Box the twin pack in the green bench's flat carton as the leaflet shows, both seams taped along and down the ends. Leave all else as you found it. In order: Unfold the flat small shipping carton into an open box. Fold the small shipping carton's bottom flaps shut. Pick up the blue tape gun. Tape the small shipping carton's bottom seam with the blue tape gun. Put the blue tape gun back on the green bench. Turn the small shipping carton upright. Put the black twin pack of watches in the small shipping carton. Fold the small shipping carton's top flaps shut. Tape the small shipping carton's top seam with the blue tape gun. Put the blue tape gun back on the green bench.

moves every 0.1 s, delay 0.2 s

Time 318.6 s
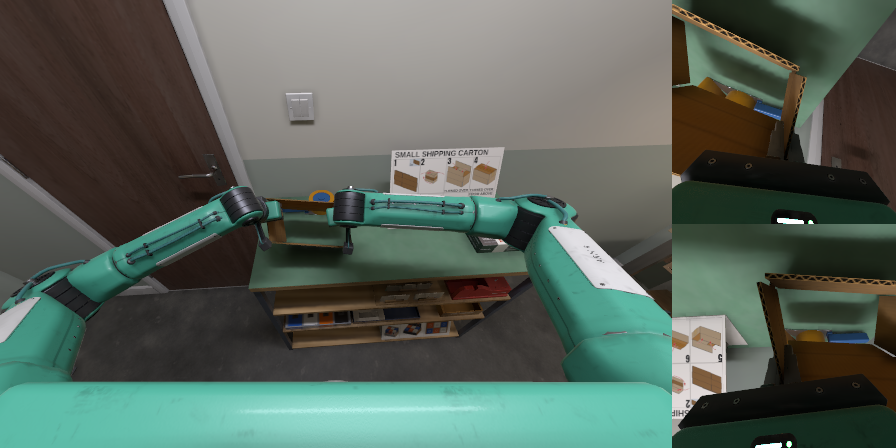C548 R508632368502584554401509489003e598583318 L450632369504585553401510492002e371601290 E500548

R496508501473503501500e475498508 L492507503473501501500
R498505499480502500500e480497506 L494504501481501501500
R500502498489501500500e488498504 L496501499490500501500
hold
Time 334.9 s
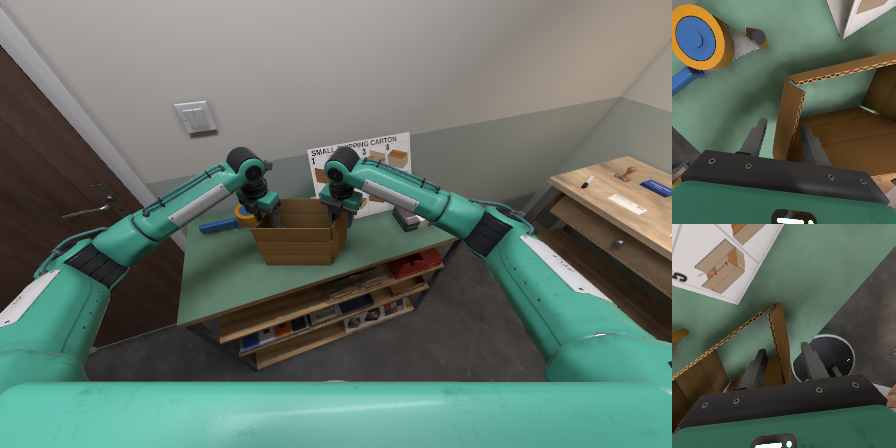C548 R504635365500600503591501458050e585592319 L447635365501600503591501459049e379596301 E500548

R501505499499500500460 L499504499499500500460
R501499499500500500476 L498498500501500500474
L498498500
L499498500
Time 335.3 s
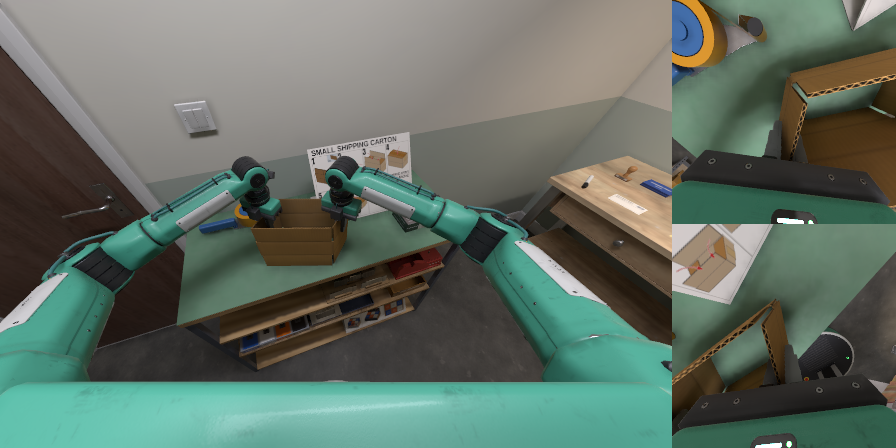C548 R504641365500600500591500458003e584596317 L446641365500600500591500459003e380599300 E500548

L498499501
hold
hold
hold
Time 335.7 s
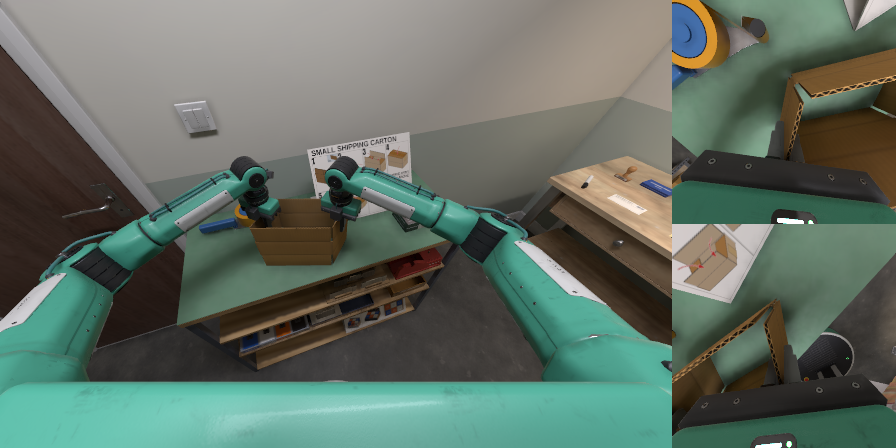C548 R503641364500600500591501459003e584596318 L445641366500600500591500458003e379598300 E500548

R503498499500494500500 L499498499500493500500
R503497499500487500500e501493503 L499497499500485500500
R503497499500479500500 L499497499500478500500
R502497499500474499500 L499496498500472500500e502502500
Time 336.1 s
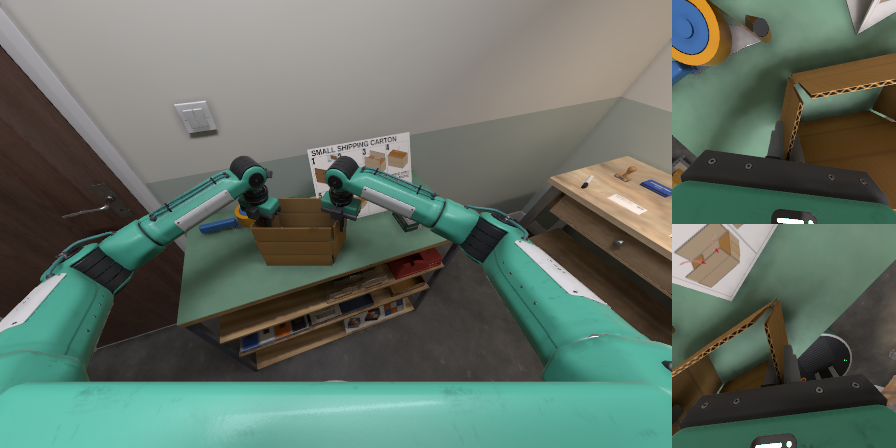C548 R503641364499600500594501465003e585596318 L445641366500600500593500464003e380598300 E500548

R502496498500469499500 L498496498500467500500e502502500
R502495498500466499500 L498495499500465500500
R502496499500465500500 L499497499500463500500
R502498499500465500500 L499497499500463501500
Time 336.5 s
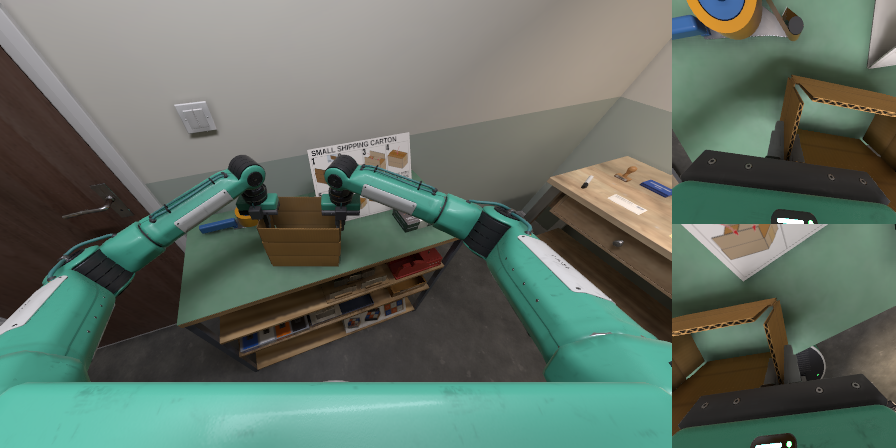C548 R503640364500600500600500506003e585592319 L445640366500600500600500505003e380600300 E500548

R502498499500465500500 L498498498499463501500
R502498499500465500500e500490503 L498498499500463500500e504505500
R501498499501464500500 L498499499500463500500e499497501
R501499499501467500500 L498498499500465500500
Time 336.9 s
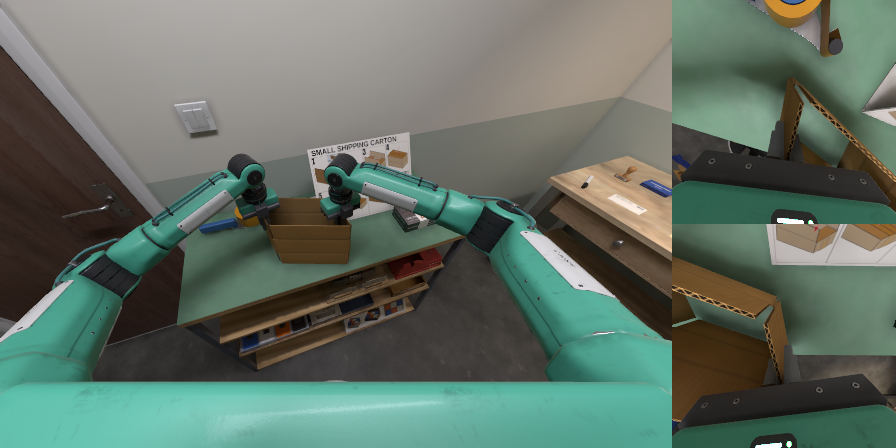C548 R503639364500600499580500561003e586588320 L445639365500600500580500560003e382604299 E500548

R502498499500479500500 L498498499500478500500
R502499498500493500500 L499499500500493500500
R502500498500514500500 L498498500500513500500e498493503
R501500497500531500500 L498499500500530500500
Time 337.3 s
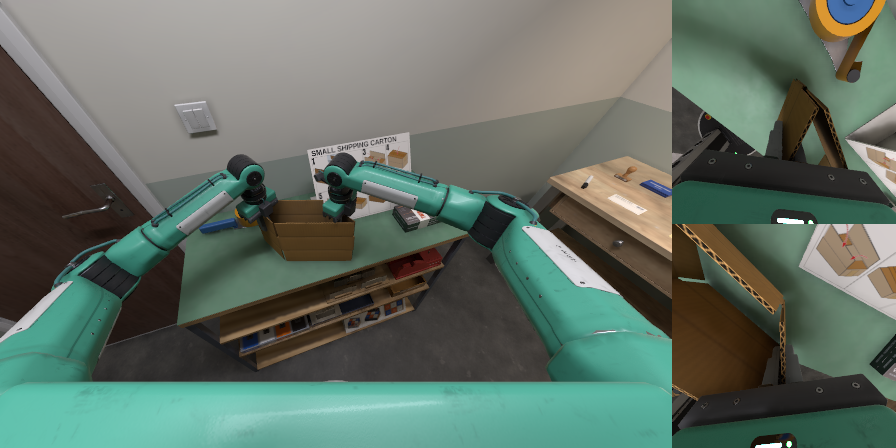C548 R503639365500600500559500581006e586586321 L444639365500600501559500581006e381603299 E500548

R500500497500538500500 L498499500500538500500
R501500499500540500500 L498499499500540500500
R501500499500538500500 L499499499500537500500
R502501499500533499500e497505499 L499500499500532500500
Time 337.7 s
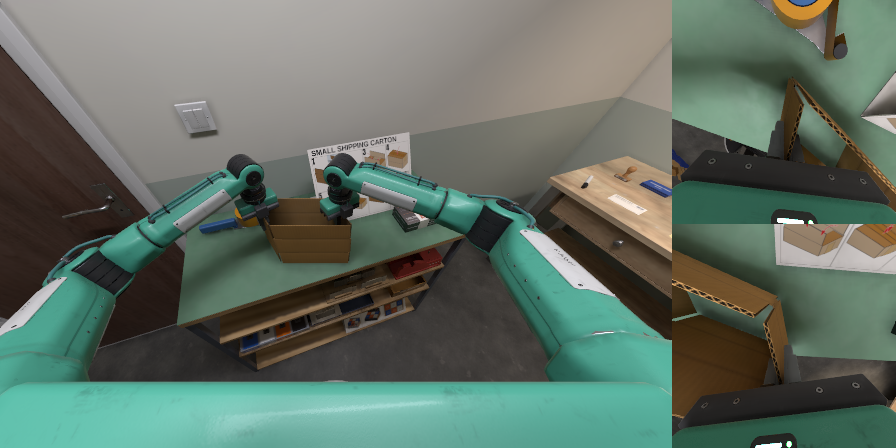C548 R503639364500600500588500548003e586589320 L444639365500600500588500548003e380600299 E500548

R502503499500524499500 L499502499501523500500
R502504499500516500500 L499503499501514500500
R502503499500508500500 L499502499500506500500
R502501499
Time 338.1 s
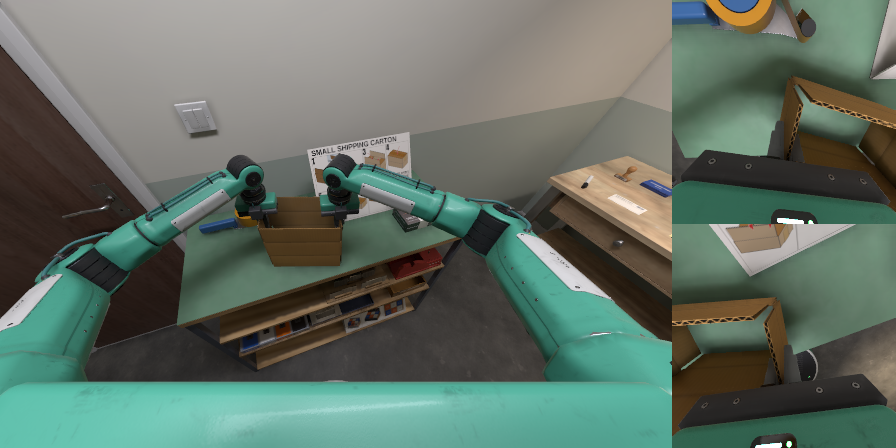C548 R502640364500600500600500509003e585591319 L444640365500600500600500508003e378598299 E500548

hold
L499499499
L499499499501500501500
R503499499500503500500 L499499499501502501500
R503499499500505500530 L499498499500503500540
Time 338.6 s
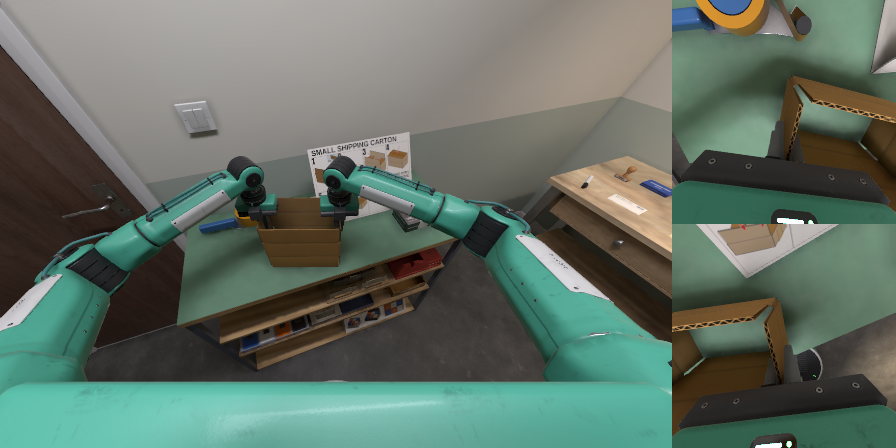C548 R502641364500600500600500505003e584592319 L444641365500600500600500504003e378598299 E500548

L500498499500502500540
R502496499 L502496500501501500540
R501482499503501500500 L504481500504500500522
R501465501506500500540 L504462501507500500540e496485505
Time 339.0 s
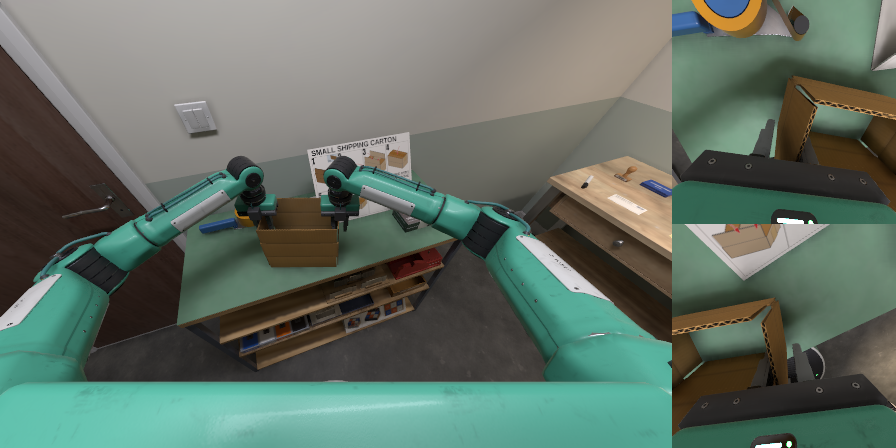C548 R503641364500600500600500500033e585592319 L444641365500600500600500501038e378598299 E500548

R501450501509497499540 L502449501510504501540
R502446501510493499537 L500447502511510502539
R506461501507480498500e508475505 L496463504509522503500
R509481501503467496500e511480502 L494483507507533505500
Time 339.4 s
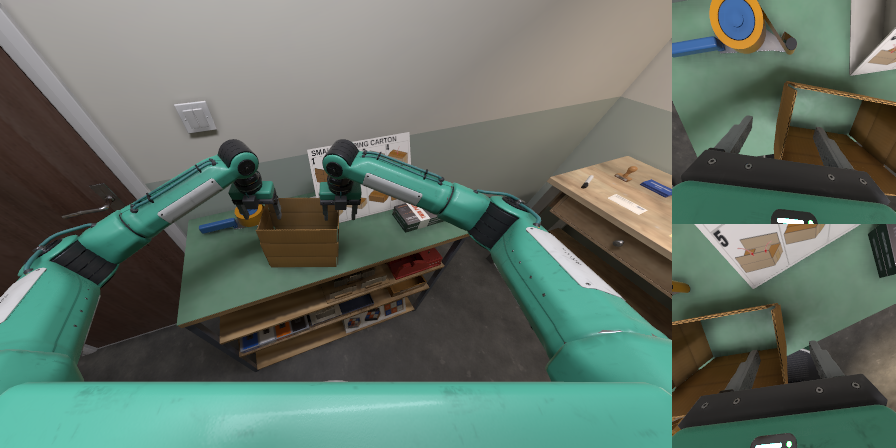C548 R503622365501599512600499505090e587584321 L444622367500599514600501494109e375590301 E500548

R511492501501461494500 L493494508506538507500
R512494500501460494500 L492494507507540509500
R513495500501460494500 L492494506507540510500
R512497499501460494500 L492494506507539511500
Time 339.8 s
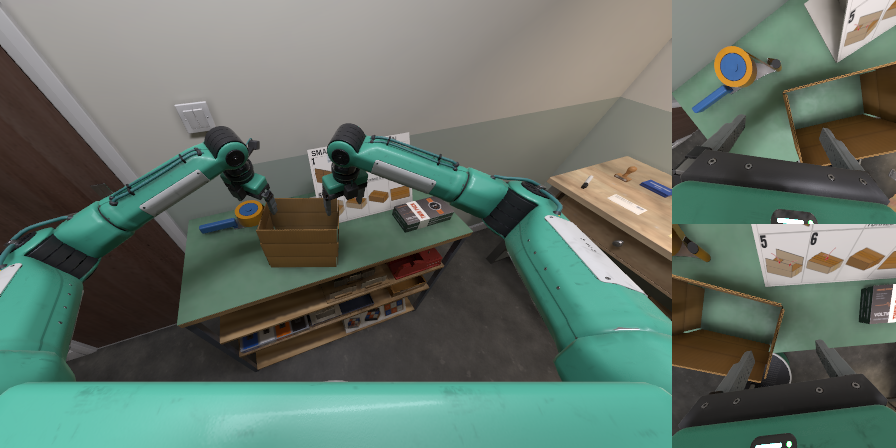C548 R506617366501599515587492549090e591578322 L442617370500598522586511451110e372586300 E500548

R509503499501460493500 L492495507506538511500
R507508500501461493500e507493499 L491497507506538512500
R504510500501463494500 L492499507506536513500e493491496
R503511500500467495500 L493501505506532512500e494492496
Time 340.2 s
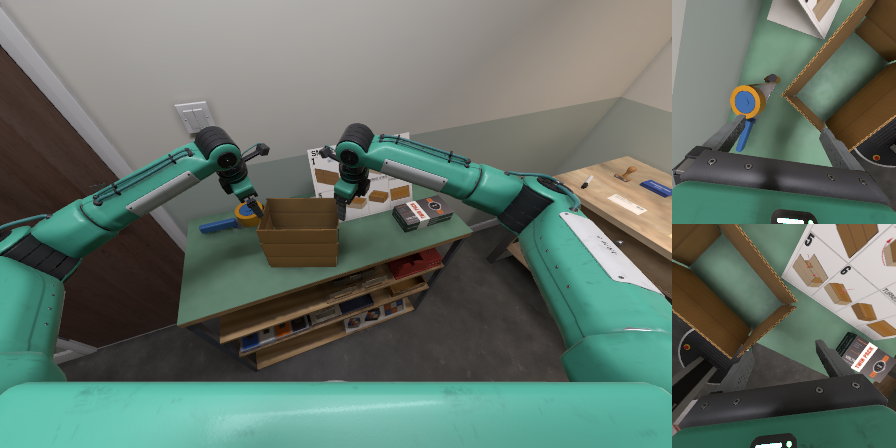C548 R511617366501599517543485589090e596575321 L438616373501595531542528414110e368582298 E500548

R501515499500478496500 L496508503504522508500e496498496
R501518499500489498500 L497514502502511505500
R501513499 L498511501501504502500
hold
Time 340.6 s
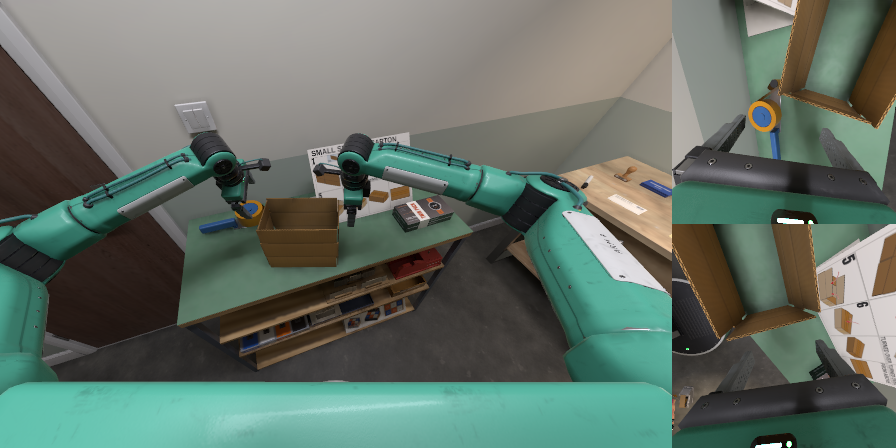C548 R511623367501599517504483598090e597573321 L435618376501593537501537407110e364579295 E500548

L501499498
hold
hold
hold
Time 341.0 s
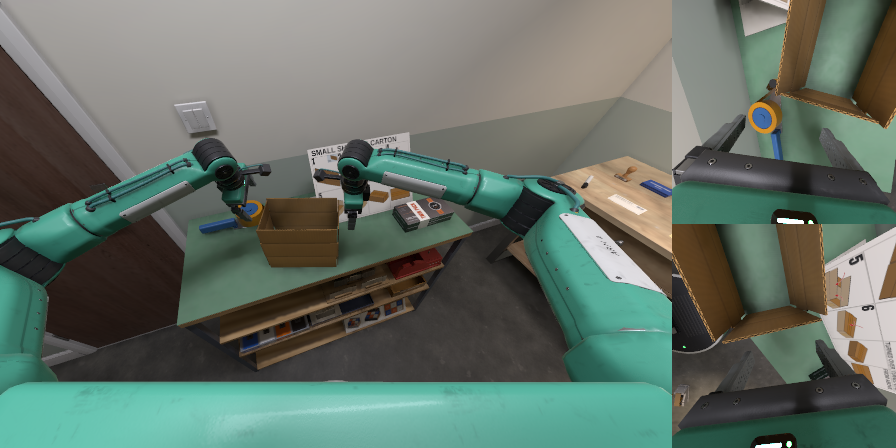C548 R512626367501599517502483599090e597575320 L435620376501593538499538407110e364580294 E500548

Le504507502
Le507518501
Le510526500
Le511528499
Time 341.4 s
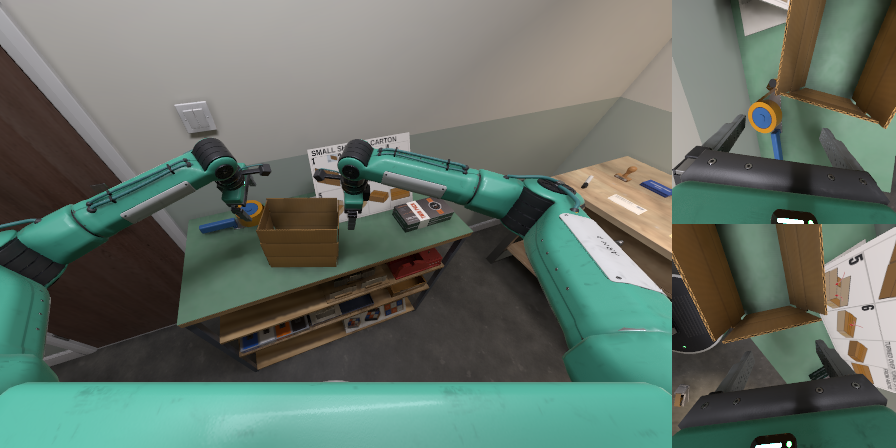C548 R512626367501599517502483599090e597575320 L435620376501593538499538407110e364581294 E500548

L501500499e513529499
L500500499e514529499
Le514524500
hold
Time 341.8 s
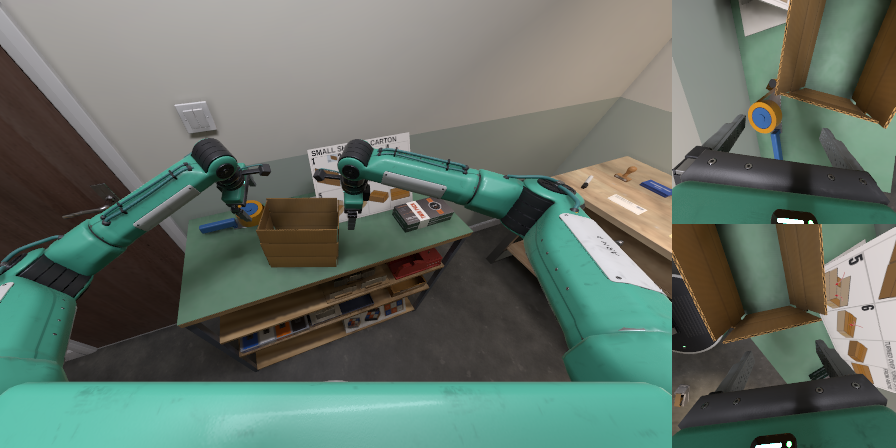C548 R512626367501599517502483599090e597575320 L435620376501593538499538407110e368592293 E500548

L501499498
hold
hold
hold
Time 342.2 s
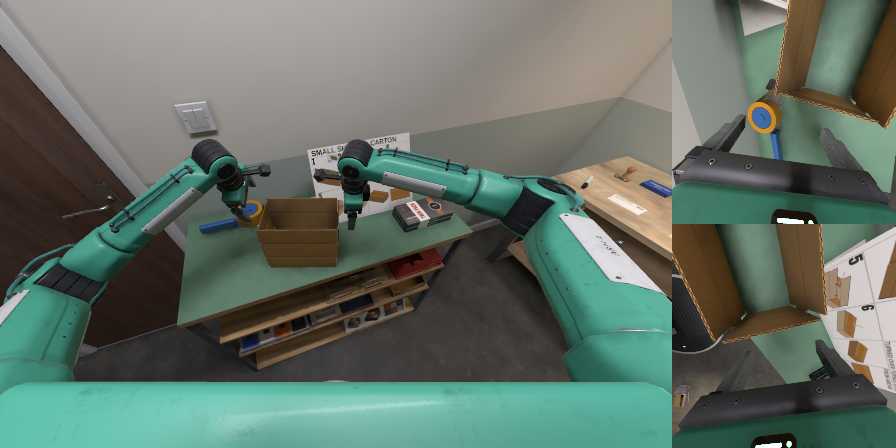C548 R512626367501599517502483599090e597575320 L435621376501593538499538407110e371599292 E500548

Re499507499
Re495522497
Re493534494
Re489538493
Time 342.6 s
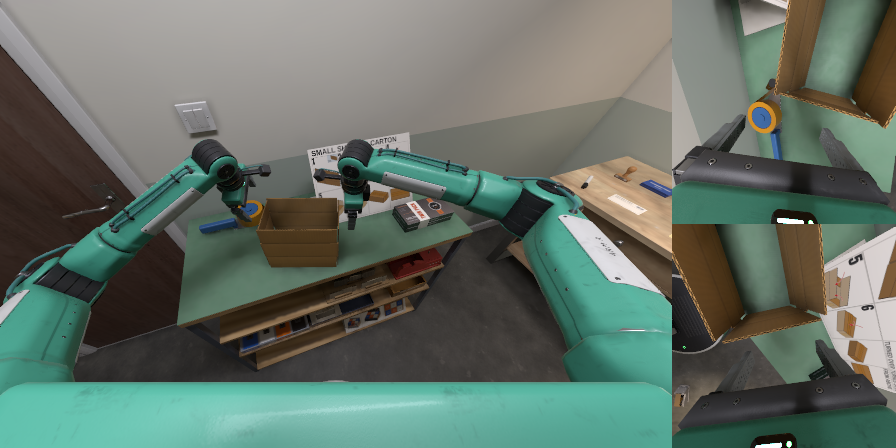C548 R512626367501599517502483599090e597576320 L435620376501592538499538408110e371598292 E500548

Re487537492
Re485536491
Re483535490
Re484530491
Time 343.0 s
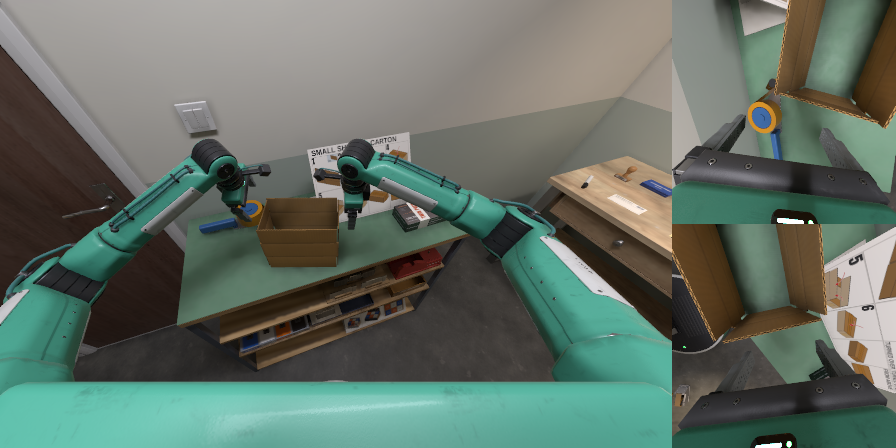C548 R511626367500599517502483599090e594591317 L435620376501592538499538408110e371598292 E500548

R501500499
hold
R502499499
hold
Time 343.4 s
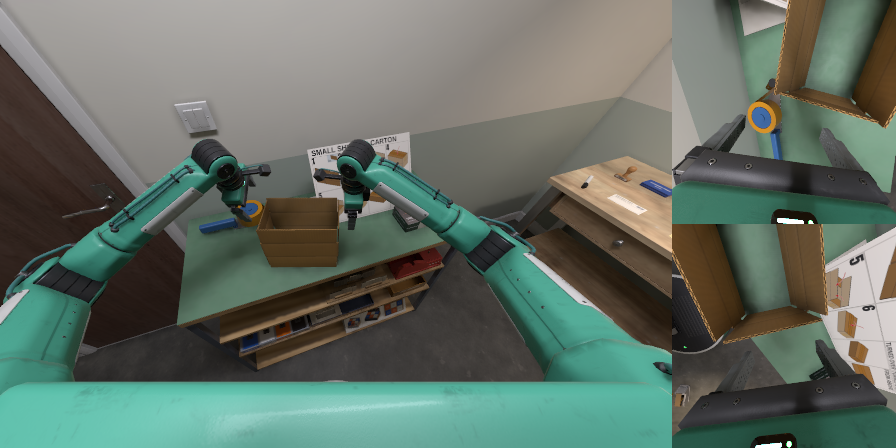C548 R511626367500599517502483599090e588602314 L435620376501592538499538408110e371598292 E500548

hold
R495515496495499500500e496498502 L503506498499500500500
R489531494490499500500e494494505 L505513497
R488536494488499500500e493494505 L508515497
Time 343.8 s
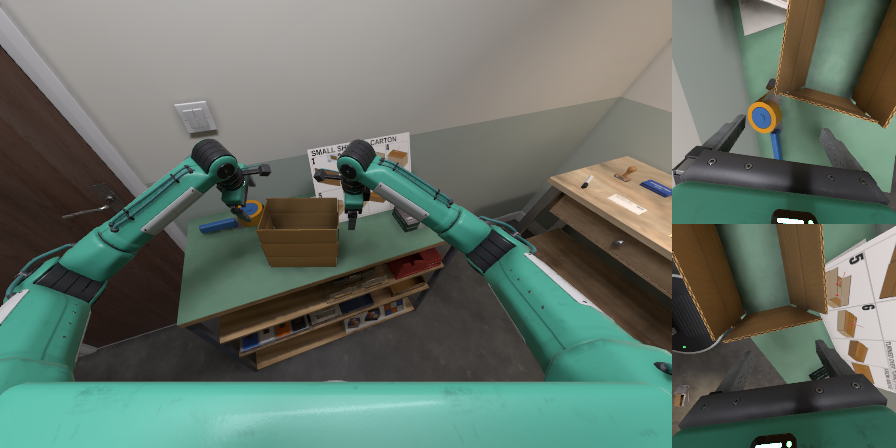C548 R511626366500599516502484599090e588602314 L435620376501593538499538408110e371598293 E500548

R491530495490500500500e490500502 L509512498
R493517496495500501500 L510508498
R495506497 L510504498
R498501498500500500500 L510501499
